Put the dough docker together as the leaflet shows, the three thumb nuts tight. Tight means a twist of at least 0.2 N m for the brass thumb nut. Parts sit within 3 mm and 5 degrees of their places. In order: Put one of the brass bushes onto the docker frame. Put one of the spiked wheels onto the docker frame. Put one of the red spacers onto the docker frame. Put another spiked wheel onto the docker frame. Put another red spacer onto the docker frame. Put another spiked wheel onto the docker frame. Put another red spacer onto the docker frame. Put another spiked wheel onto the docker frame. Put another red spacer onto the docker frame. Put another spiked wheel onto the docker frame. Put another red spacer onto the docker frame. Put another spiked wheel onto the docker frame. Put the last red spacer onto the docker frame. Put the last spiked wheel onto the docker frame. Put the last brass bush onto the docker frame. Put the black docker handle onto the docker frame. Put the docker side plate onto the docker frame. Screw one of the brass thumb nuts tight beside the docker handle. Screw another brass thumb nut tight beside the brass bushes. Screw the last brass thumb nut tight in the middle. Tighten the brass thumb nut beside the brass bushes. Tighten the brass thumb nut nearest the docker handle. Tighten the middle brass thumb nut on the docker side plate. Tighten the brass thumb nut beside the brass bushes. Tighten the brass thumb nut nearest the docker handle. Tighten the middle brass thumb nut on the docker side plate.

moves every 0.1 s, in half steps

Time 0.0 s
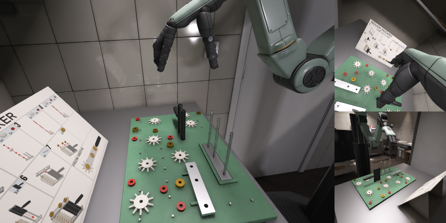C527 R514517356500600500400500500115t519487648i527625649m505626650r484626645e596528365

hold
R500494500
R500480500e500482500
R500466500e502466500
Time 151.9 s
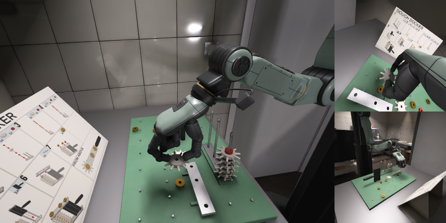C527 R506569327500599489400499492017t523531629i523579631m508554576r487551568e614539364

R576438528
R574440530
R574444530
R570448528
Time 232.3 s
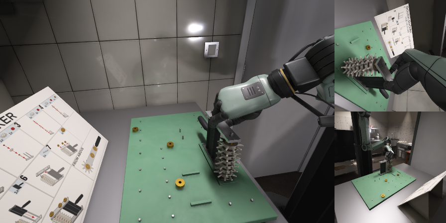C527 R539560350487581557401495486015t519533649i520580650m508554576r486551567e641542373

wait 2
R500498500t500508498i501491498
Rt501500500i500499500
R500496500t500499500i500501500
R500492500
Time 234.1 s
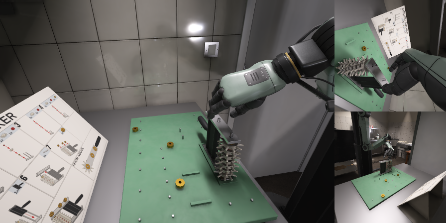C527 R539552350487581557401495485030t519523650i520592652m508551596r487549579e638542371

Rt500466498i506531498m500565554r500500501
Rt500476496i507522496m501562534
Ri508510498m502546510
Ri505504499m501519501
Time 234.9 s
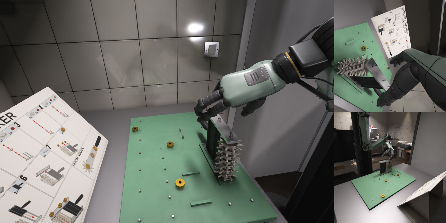C527 R539552350487581557401494485115t519489648i530624649m508625650r487549580e638542371

R488490494496498498500t500512501i500492501m500492500
R484488490t500511500i500491500m500490500
R484488490498498498500t500510500i500490500m500489500
R484490490496498500500t500510500i500490500m500489500
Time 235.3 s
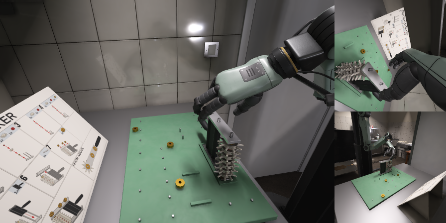C527 R536549348487583555401495484087t519505649i530611650m508612650r487549580e634542368

R484492490494498500500t500510500i500490500m500489500
R478498488494496498500t500511500i500489500m500489500
R472502484492496496500t500511500i500490500m500490500
R472504482490496496500t500509500i500490500m500490500
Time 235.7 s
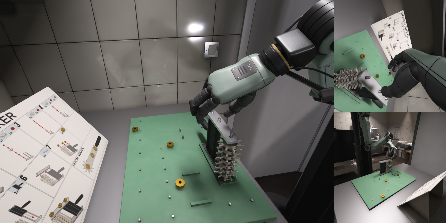C527 R531549344488586550402497482060t519519649i530598650m508598650r487549580e630542366

R472504482490494496500t500508500i500490500m500489500
R472508484490494496500t500508500i500489500m500489500
R474512486488496498500t500498500i500499500m500499500
R476518486488496498500t501504499i500497499m500498499r500500499
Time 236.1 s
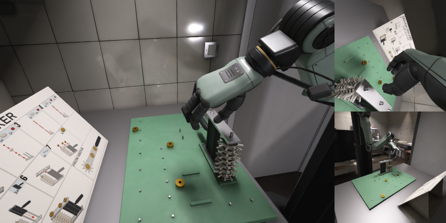C527 R525551340489590543402498479046t519524649i530589650m508589650r487549580e625541364

R478522486488494496500t500499500i500497500m500498500r500499500
R478524488488494496500t500504500i500495500m500495500r500499500
R476524488488494496500t500503500i500496500m500496500r500500501
R480526488488494496500t500506499r500501499
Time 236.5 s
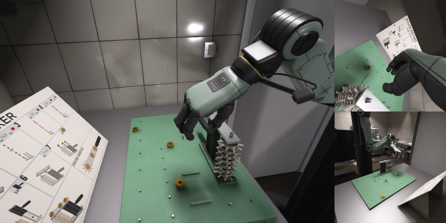C527 R520557337490593534403499474037t520528649i530584650m508584650r487548580e623541364

R482528490488494496500t500501500m500499500r500501500
R484530492488494496500t500501500
R484530492488494496500t500506499i500496499m500496499r500500498
R484530492488494496500t500501500i500499500m500499500r500499500
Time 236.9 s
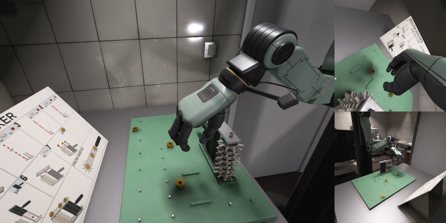C527 R516564335493596526405501470030t520532648i530581649m508582649r487549579e621540364

R484530494488494498500t500498500i500501500
R484532492488494498500r500500501
R484534492488494496500
R484532492488494496500
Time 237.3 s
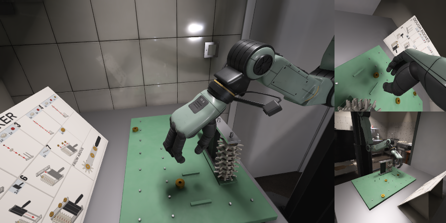C527 R513571333495598517406501466035t519529648i530583650m508583650r487548580e620540365

R484532494488494496500
R486532494488494496500
R488530494488496498500
R490528494490496498500
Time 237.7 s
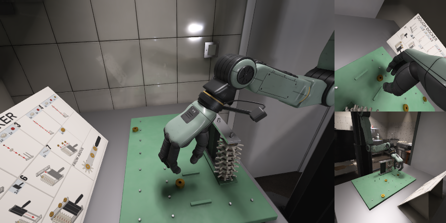C527 R510578331497600508408500462035t519529648i530583650m508583650r487548580e618540366

R490528496492496498500
R488526494492496498500
R490526494494496498500
R492524498494498498500
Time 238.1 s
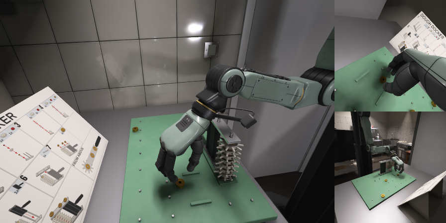C527 R508583329499600503409500459035t519529648i530583650m508583650r487548580e616540366

R496520498
R498514498498498500500
R500514498498498500500
R498514500
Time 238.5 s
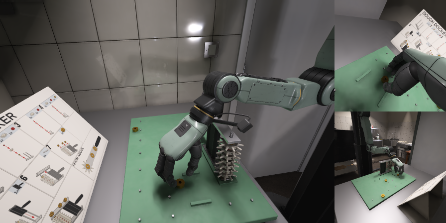C527 R507588329500600501409500458035t519529648i530583650m508583650r487548580e616539366

R498514500498500500500
R498508500
hold
hold
hold
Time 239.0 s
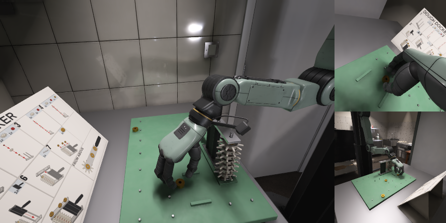C527 R507589329500600500409500458035t519529648i530583650m508583650r487548580e616539366

R500508500t500502500i500498500m500499500
R500516500t500503500i500499500
R500518500t500500501i501500500
R500516500t500501500
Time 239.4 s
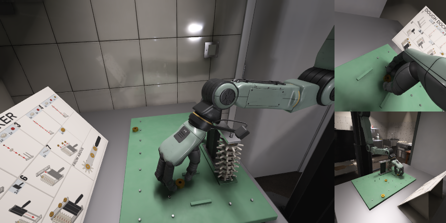C527 R507592329500600500409500458032t520531648i531582650m508582650r487548580e616540366

R500510500t500507499i500497500m500496499r500500498
R500506500t500501500i500501500m500501500r500500501
Rt500505499i499498500m500498500r500500499
Rt500497501i500500501m500501501r500500501
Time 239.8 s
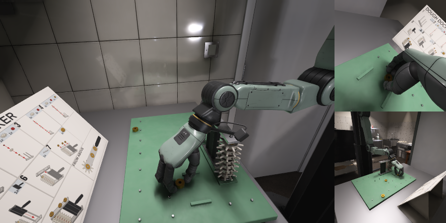C527 R507593329500600500409500458027t520534648i531581650m508580649r487548579e616540366

R500500500i500499500
hold
Rt500502500i500497500m500498500
Rt500506500i500496500m500495500
Ri500495500m500495500
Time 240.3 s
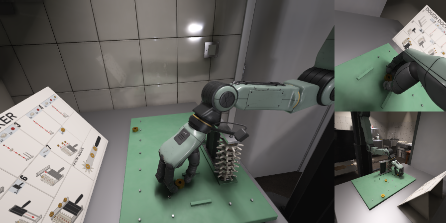C527 R507593329500600500409500458025t520534649i531579650m508579650r487548580e616540366

Rt500505500i500495500m500495500
Rt500501500i500495500m500495500
Rt500502500i500499500m500499500
Rt500507498i499498499m500498499r500500499
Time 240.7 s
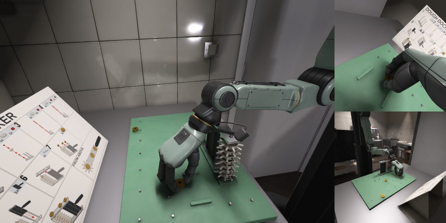C527 R507593329500600500409500458020t519535649i531575650m508574650r487548580e616540366

Rt501513497i499497499m500497498r500500496
Rt501511497
Ri499494498m500495498r500500496
Rr500500497
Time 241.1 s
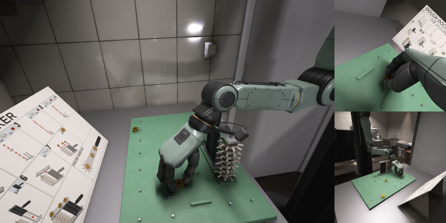C527 R507593329500600500409500458018t520538649i531576650m508575650r487549575e616540366

Rr500500497
Rr500501497
R500496500
R502482500r500501497
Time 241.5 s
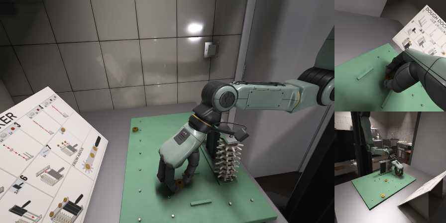C527 R507593329500600500409500458018t520538649i531575650m508574650r487549572e616540366

R504466504
R514448520500498500500r500501497
R526432538
R536426552500498498500
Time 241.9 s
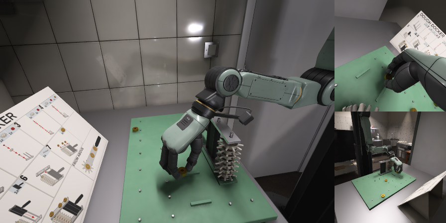C527 R510582333499600500409499458018t520538649i531575650m508574650r487550568e619540368

R542424558500496498500t501512497m499495498r500501499
R544424562500496498500t501513496i499493498m499494497
R544426564500496498500
R544428564500496498500t501513496m500494498
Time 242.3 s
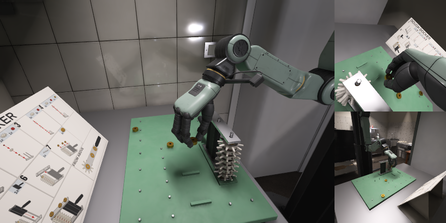C527 R519566346499600499411499455017t520538649i531575650m508574649r486551568e624541371

R544428564502496498500
R544430564502496498500
R544436562500496498500
R540450556500496498500
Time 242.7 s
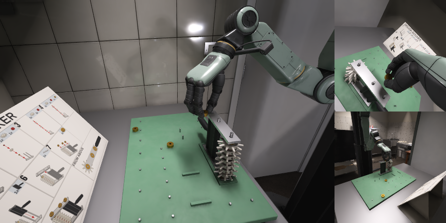C527 R529551360499600499412499452017t520538648i531575650m508574650r486551567e625541373

R532464548
R522488532
R512506518
R506512508502498498500
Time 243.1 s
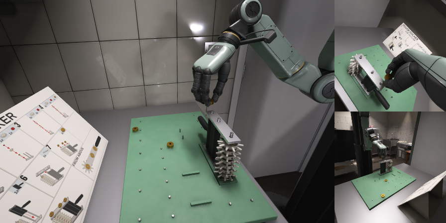C527 R534547367499600499413499452017t520538648i531575650m508574650r486551567e626541374

R502508504
R500502502500500498500
R500500502
hold
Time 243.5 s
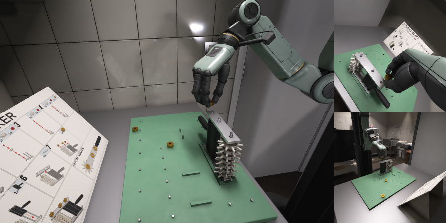C527 R534548368500600500413500451017t520538648i531575650m508574650r486551567e626541374

hold
R504504498
R508510498
R510512498
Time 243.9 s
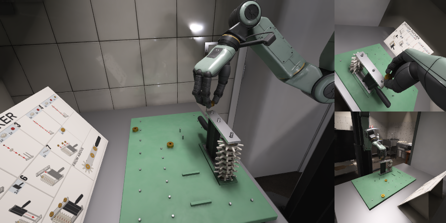C527 R535549368500600500413500451017t520538648i531575650m508574650r486551567e628542374

R510512500
R508510500t500512497
R504508500
R502508500
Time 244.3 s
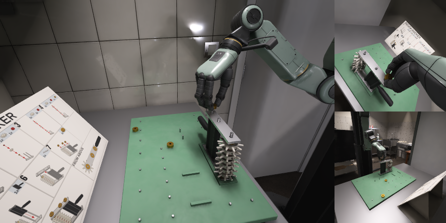C527 R537552368500600500413500451017t520538649i531575650m508574650r486551567e631542374

R502508500
R500512500
R500516500
hold
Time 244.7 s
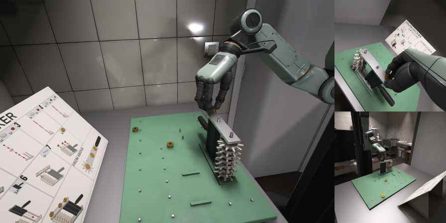C527 R537554368500600500413500451017t520538649i531575650m508574650r486551567e632542373

hold
R500500500
hold
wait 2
R500500500500502500500
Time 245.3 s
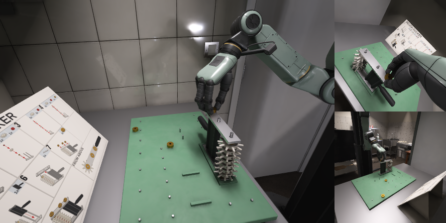C527 R537555368500600500413500451017t519538649i531575650m508574650r486551567e633542373

R500498500500508500500
R498498498500516500500
R498498498500522500500
R500498500500530500500
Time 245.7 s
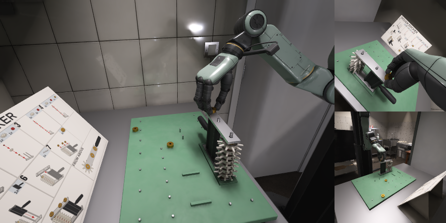C527 R537555367501600500408500461017t519538649i531575650m508574650r486551567e634542373

R500498500502544502500
R500498500502554502500
R500498500500560500500
R500498500500562500500
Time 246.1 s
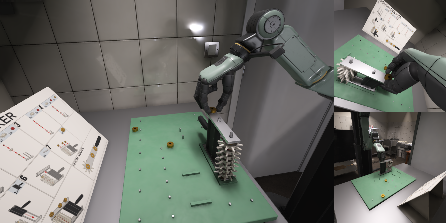C527 R537555367500600500400500504017t519538649i531575650m508574650r486551567e640542372

R500498500500560500500
R500498500500560500500
R500498500500560500500
R500498500502560500500
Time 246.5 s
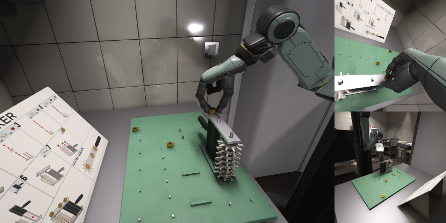C527 R537555367500600500412500548017t519538649i531575650m508574650r486551567e638542372

R498498502502562500500
R498498502500560500500
R500498500500548500500
R500498500500534500500
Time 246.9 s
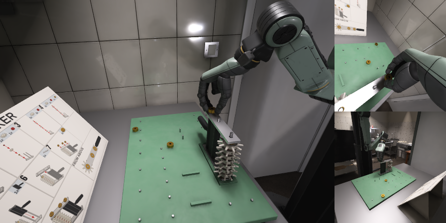C527 R537555367499600500436500577017t519538649i531575650m508574650r486551567e630542369

R500498502500518498500
hold
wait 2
Rt501507498i500497499m500497499
Rt499500500i500500501m500500501
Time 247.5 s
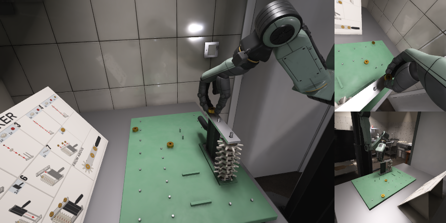C527 R537555367500600500442500582018t519537649i531575650m508574650r486551567e628542368

R500498500500498500500t500499500i500501500m500501500
hold
R502500500500496500500t500500499i500501499m500501499
R502500500500492500500t500499500i500502500m500502500
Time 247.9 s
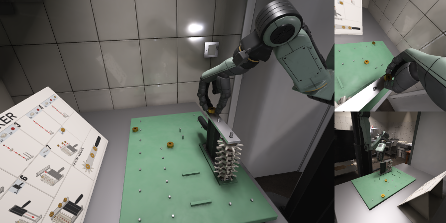C527 R537554367500600500441500581021t518536649i531576650m508575650r486551567e628542368

R500500500500480500500t500496500i500505500m500504500
R500500500500468500500
R500500500500450500500i500502500r500498504
R502500502500434500500t501500500i500499500m500501500r500497507
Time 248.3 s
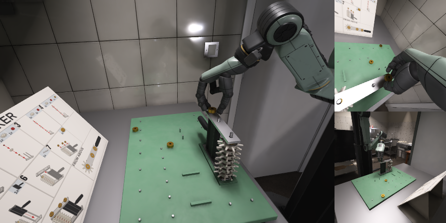C527 R536554367501600500423500563029t518532649i531581650m508579650r487551568e633542370

R502500502498428502500r500497508
R500500500498426502500r500499507
R500500500500428500500r500500505
R500500500500430500500
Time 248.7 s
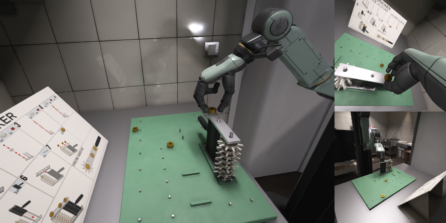C527 R537554367500600500402500520028t519533649i531579650m508580650r487548577e640542372

R500500500498430500500
R500500502498430502500r500500501
R500500502498430500500
R500500500500428500500
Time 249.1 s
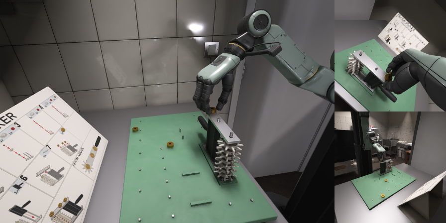C527 R537554367500600500406500467028t519533649i531579650m508580650r487548579e635542373

R498500500500428500500
R498500500500428498500
R500500502500440498500
R500500502500456498500
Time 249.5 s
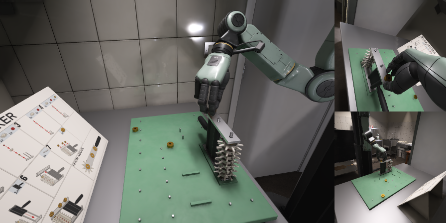C527 R537554367499600500439500420028t519533649i531579650m508580650r487548580e623541376

R500500500500474498500
hold
hold
Rt500502500i500499500m500499500
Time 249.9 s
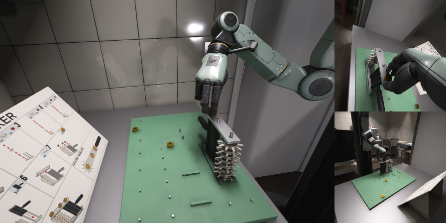C527 R537554368500600500449500414028t519533649i531579650m508580650r487548580e619540377

R502500500t500505500i500496500m500495500
R502500500500502500500t500505500i500495500
Rt500505500i500495500m500494500
R500500500500504500500t500500499i500495500m500499500
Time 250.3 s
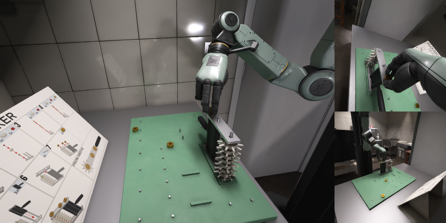C527 R537554368500600500448500415020t519536649i531574650m508576651r487548580e620540377

R500500500500508500500i500495500
R500500500500518500500t500503499i500499500m500497499
R502502500500528500500t501509499i499499499m500495498r500500499
R502502500500544500500t501512498i499498499m500493498r500500496
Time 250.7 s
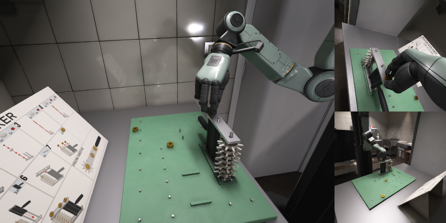C527 R537554367500600500434500425018t519537649i531573650m508576651r487548579e623541376

R500500500500558500500i499496498m500493497
R500500500500564500500t502512497m500492497r500500496
R500500500500564502500t502513497i499495499r500500497
R500500500500564502500i499495499r500500497
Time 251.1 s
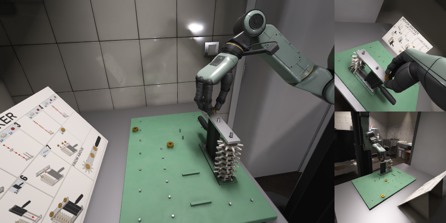C527 R537554367500600500409500458017t519538649i531573650m508575650r487548574e634542373

R502500500500564500500r500501497
R502500500502564500500t502513496m499491497r500501497
R500500500502564500500r500501497
R500500500500564500500
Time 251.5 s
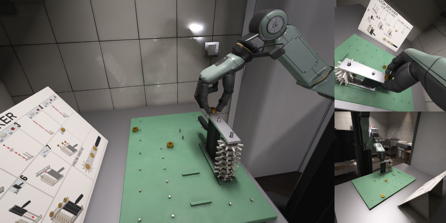C527 R537554367500600500401500512017t519538649i531573650m508575651r487550570e640542372

R500500500500564500500i499494498r500501497
R500500500502564500500
R500500500502564500500
R500500500500564500500m500492497r500502499
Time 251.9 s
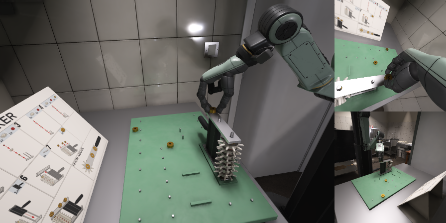C527 R537554367500600500418500557016t519538649i531572650m508575650r486550568e637542371

R498500500500560500500
R498500500500550500500
R500500500500536500500
R502500500500518498500
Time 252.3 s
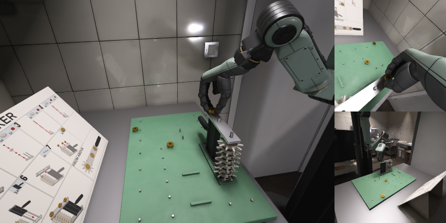C527 R537555367499600500440500580016t519538649i531572650m508575650r486552567e629542368

hold
hold
R500500500500500500500t501510498i499496499m500494498
Rt500503499i500499499m500498499
R500500500500498500500t500499500i500501500m500501500
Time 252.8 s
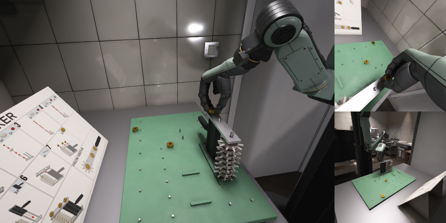C527 R537554367500600500442500582018t519537649i531573650m508575651r486552567e628542368

hold
R500500500500496500500t500499500i500501500m500501500
R500500500500492500500i500501500
R500500500500480500500t500497500i500503500m500503500
